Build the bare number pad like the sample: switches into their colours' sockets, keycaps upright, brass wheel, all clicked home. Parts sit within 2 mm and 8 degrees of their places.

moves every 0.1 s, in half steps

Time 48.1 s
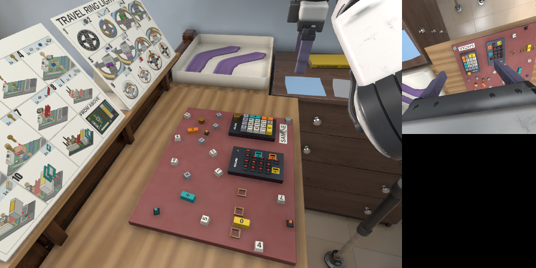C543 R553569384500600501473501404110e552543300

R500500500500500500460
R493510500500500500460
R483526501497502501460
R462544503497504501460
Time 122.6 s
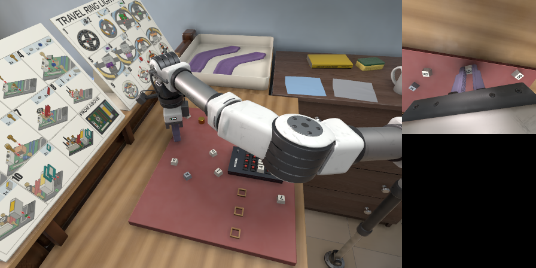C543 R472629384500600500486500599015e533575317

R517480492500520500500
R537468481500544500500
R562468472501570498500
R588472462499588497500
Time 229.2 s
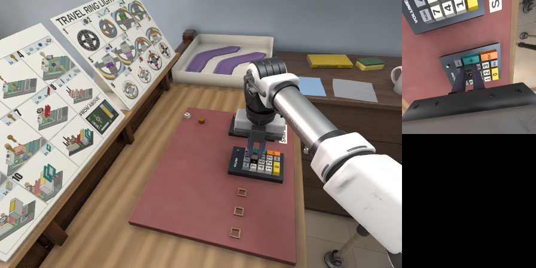C543 R528622357500600500597500475015e559570273

hold
hold
hold
R499498502
R497494501
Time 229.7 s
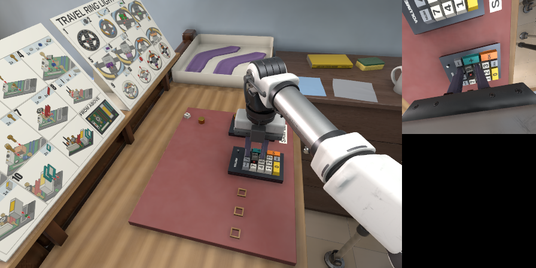C543 R528622357500600500597500475027e559570273

R489492502
R477494506
R474500507
R485506504
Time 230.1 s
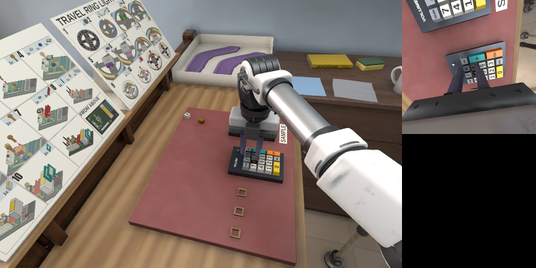C543 R524621358500600500597500475027e558570275

R496514499
R500526500
R500530500
R500530500
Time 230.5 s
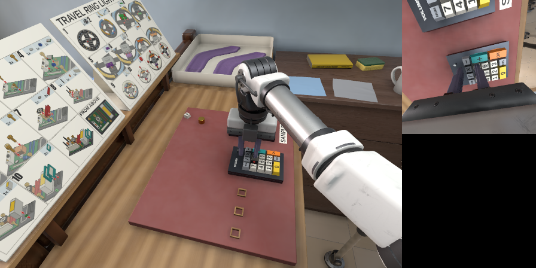C543 R524622358500600501597500475027e557571275

hold
hold
R500506500499500502497
R499486502499498502500
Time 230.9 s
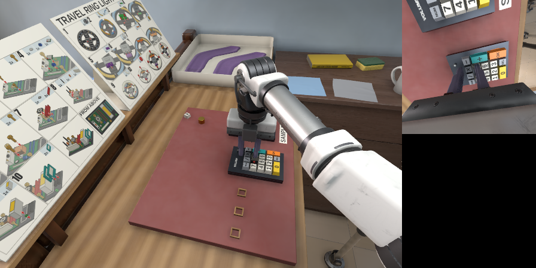C543 R524622358501600500597499475027e557570276

R492480509501492503500
R481480521501482503500
R463490545500468500500
R443496568500456500500
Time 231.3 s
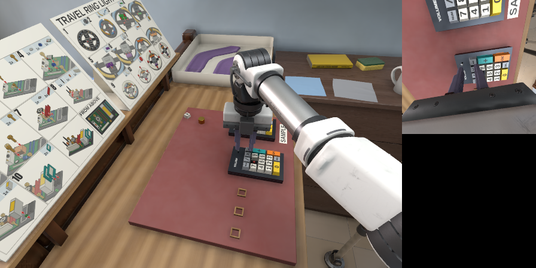C543 R520619363500600500599500487024e554567280

R427498588500448500500
R416500600501444503500
R410502606501442503500
R409504608501442503500
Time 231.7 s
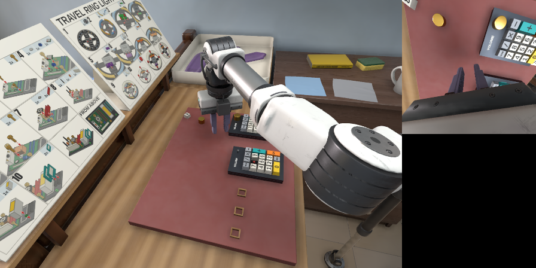C543 R503619382501600500597499525024e541564301

R409506608501444503500
R410508606501444503500
R420512595501446503500
R431514582501448503500
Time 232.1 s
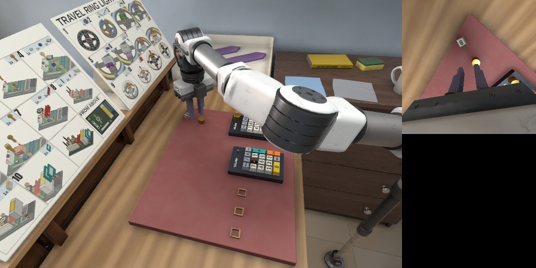C543 R488621401501600500582499557024e533566328

R451516559501460503500
R468514537501472503500
R484510516
R495504504502496501500
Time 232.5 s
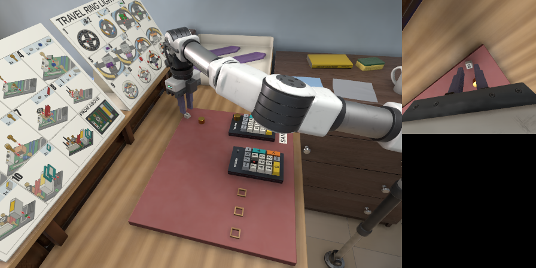C543 R479624412500600500565500576024e532569340

hold
hold
R500510500500500500500
R500522500
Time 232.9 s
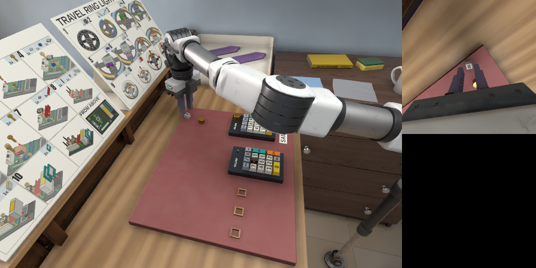C543 R479624412500600500565500576024e532569340

R500528500
R500526500
R498516499
hold
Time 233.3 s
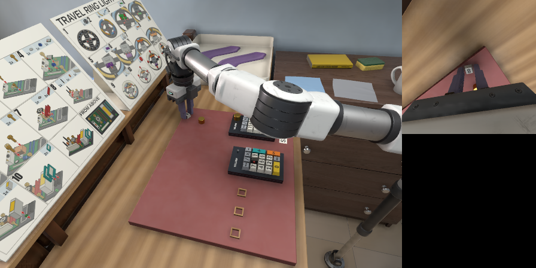C543 R479629412500600500565500576024e531571339

hold
hold
R500500500500500500476
hold
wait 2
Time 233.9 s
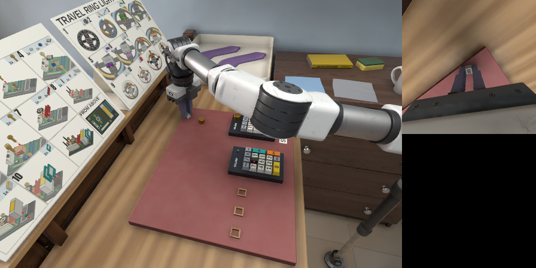C543 R478629412500600500565500576016e531571339

hold
hold
R504496498500506500500
R508482491500516500500
R517470478500538500500
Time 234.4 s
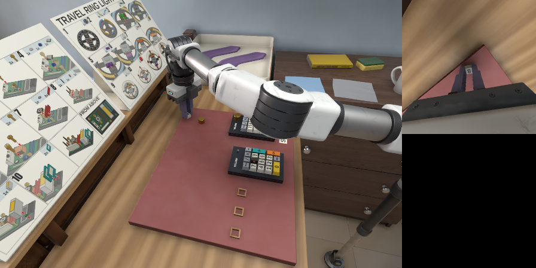C543 R479628411500600500568500573015e531570338

R530468462498562499500
R544472445498584499500
R557476430499596497500
R567478417499602497500
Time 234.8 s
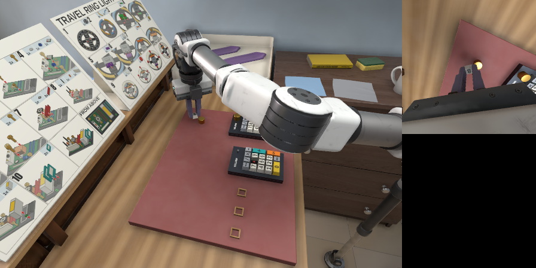C543 R486622403499600500593501536015e533567324

R573480412499604497500e527502391
R575484409499606497500e533508392
R575486406499606497500e538514396
R575490406499606497500
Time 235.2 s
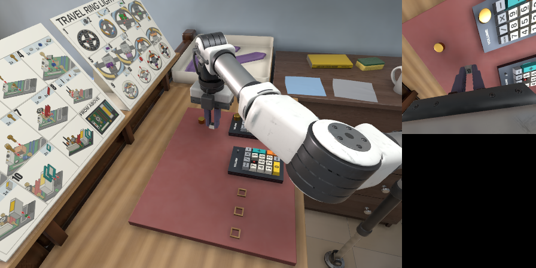C543 R502618383499600501589501455015e540568301

R575494409498604499500
R574498410497604498500
R572500413498606496500
R562504421499602497500e562506426
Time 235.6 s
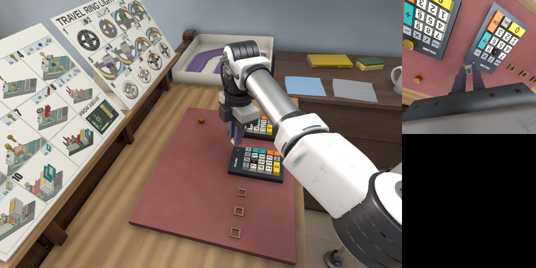C543 R516617366499600500543500410015e551573282

R552510436499594497500e557504437
R539512452499576497500e539512459
R526518469499554497500
R513516484500530500500
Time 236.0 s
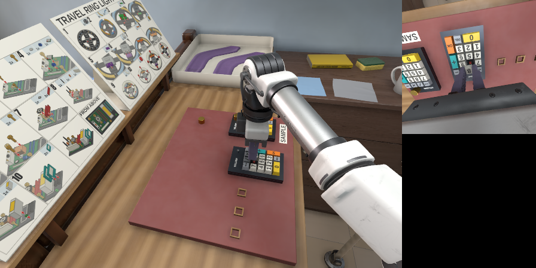C543 R526619354500600500481500402015e560575272

R506508494500512500500
hold
hold
hold
R501502498
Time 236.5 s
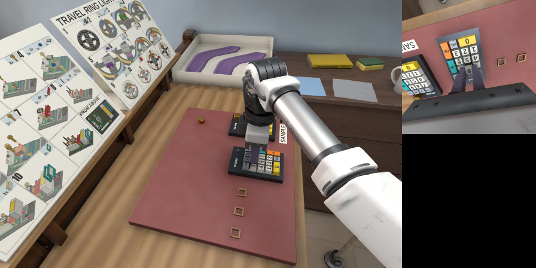C543 R526620353500600500475500403015e560577271

R501506498
R501510498
R500510500
R500508500
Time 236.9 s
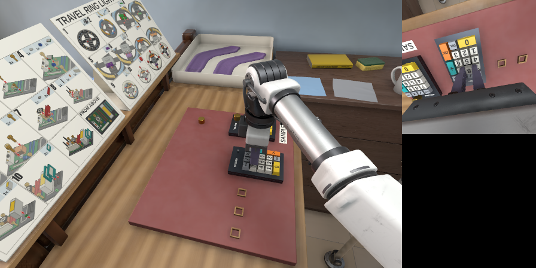C543 R527622353500600500475500403015e561577271

hold
hold
R500500500500500500512
hold
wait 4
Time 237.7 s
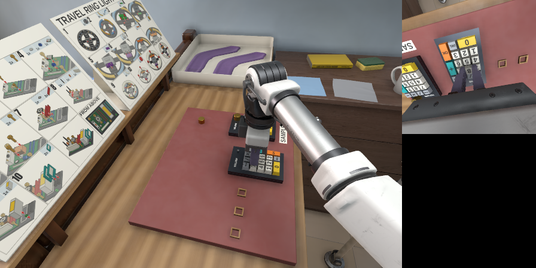C543 R527622353500600500476500403017e561578271

hold
hold
hold
R501496498
R499492494
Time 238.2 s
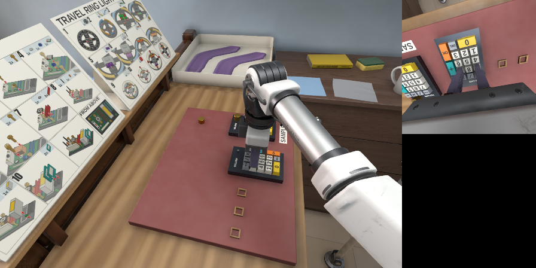C543 R527622353500600500476500403027e561578271

R495492482
R492496473
R494502479
R498510492
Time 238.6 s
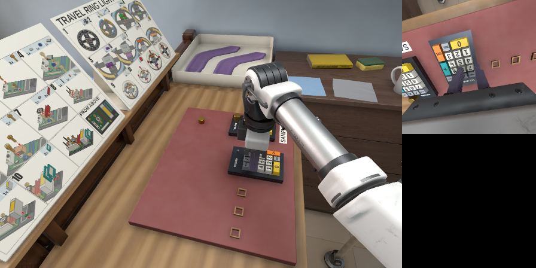C543 R526621349500600500476500403027e563578268

R500522500
R500530500
R500532500
hold
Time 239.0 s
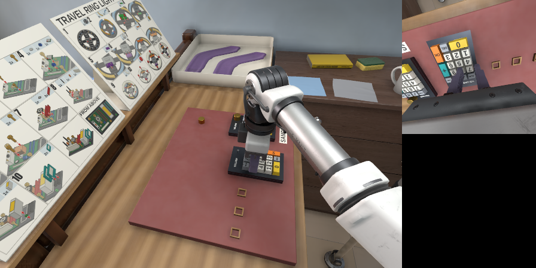C543 R526622348499600502476501403027e564579268

hold
R500506500497500498503
R497486501e500466507
R493480510e497444515
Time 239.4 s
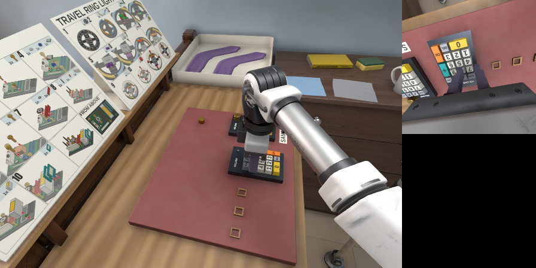C543 R525622349501600501475501403027e564577268

R487480523e484454523
R472490546e459474543
R454496568
R444498590499500502500
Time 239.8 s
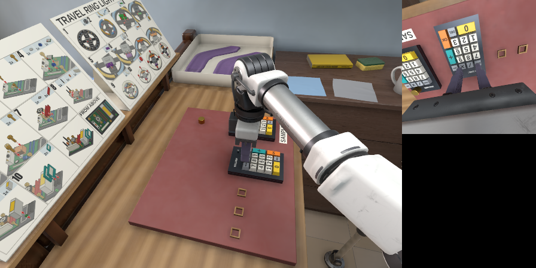C543 R521619355501600500476501403030e557571276

R436498604
R431502610
R431506610
R433506611
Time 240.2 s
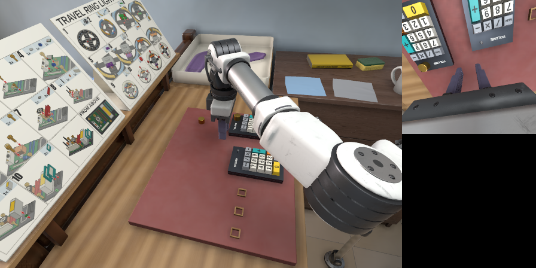C543 R507619379501600500476500403030e542569297

R432508609
R439510599
R447512583
R463514559
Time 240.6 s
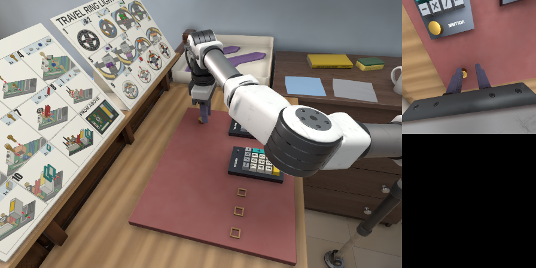C543 R494621399501600499475500403030e533571319

R476516537
R487512516
hold
hold
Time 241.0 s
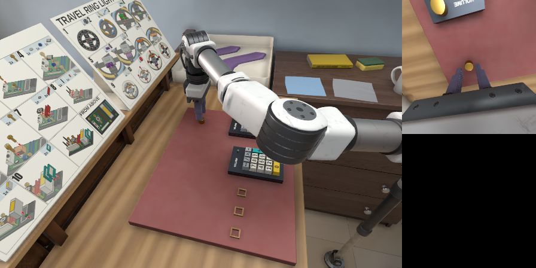C543 R491624404501600500476500403030e532572325

hold
R500508500
R500516500
R500524500
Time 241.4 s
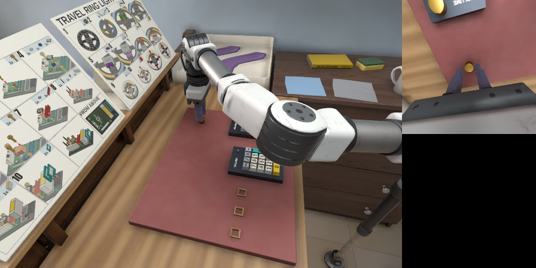C543 R491626404500600500476500403030e532573325

R501526498
R503518499
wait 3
R500500500500500500470
hold
hold
